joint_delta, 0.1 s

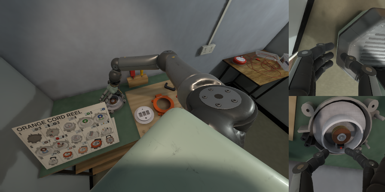R joints 71 43 -87 78 -59 -13 23, 650 -254 883, 28 15 -95, -13 98 12, 33, tips 0 -26 145, 23 102 130, 0 25 146, -23 102 130. L joints 19 25 -127 49 0 -18 -146, 121 284 435, 1 -1 -100, 1 -100 1, 13, tips 0 17 145, 23 -15 147, 0 -15 147, -23 -15 147. Torso joints 818. Base. Head -46 52. Camera 107 -53 1538, 43 -44 -79, -72 -70 0

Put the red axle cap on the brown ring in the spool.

R498562496545489529440502t500500500i500500499m500501500r500500500 L500500500500500500500501t500500500i500499500m500499500r500499500 B500500500
